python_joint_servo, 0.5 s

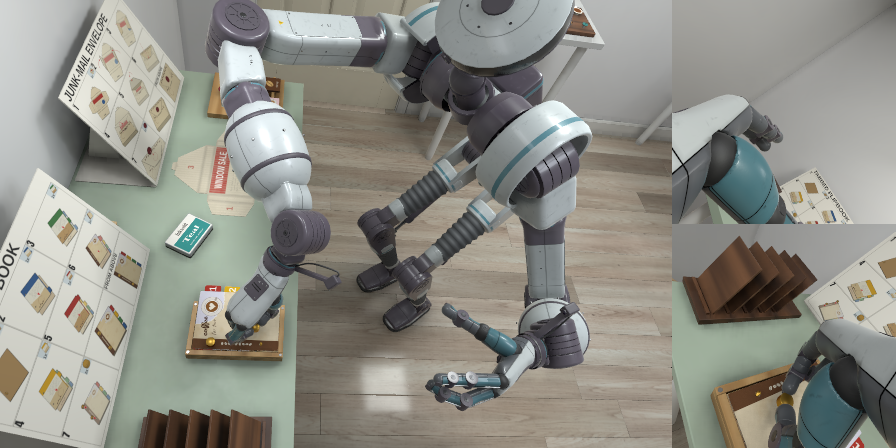R joints 138 14 -105 101 -119 70 -93, 750 168 847, 0 0 -100, 99 16 0, 4, tips 24 40 133, 27 73 135, 9 55 81. L joints 17 23 50 142 81 -44 63, 515 418 1033, 65 -76 8, -75 -65 -13, 119, tips 21 13 152, 30 -130 154, 6 -130 154. Torso joints 282. Base. Camera 928 509 1773, -41 -42 -81, -84 52 15
right.servo_j([2.401, 0.247, -1.839, 1.768, -2.082, 1.218, -1.628])
right.gripper.move(0.004)
right.move_thumb(0.024, 0.040, 0.133)
right.move_index(0.027, 0.073, 0.135)
right.move_middle(0.009, 0.055, 0.081)
left.servo_j([0.302, 0.396, 0.880, 2.472, 1.411, -0.768, 1.095])
left.gripper.move(0.119)
left.move_thumb(0.021, 0.013, 0.152)
left.move_index(0.030, -0.130, 0.154)
left.move_middle(0.006, -0.130, 0.154)
torso.move(0.282)
base.move(0.000, 0.000, 0.000)

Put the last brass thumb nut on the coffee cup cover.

right.servo_j([2.397, 0.228, -1.838, 1.758, -2.094, 1.221, -1.614])
right.gripper.move(0.000)
right.move_thumb(0.024, 0.042, 0.132)
right.move_index(0.028, 0.071, 0.134)
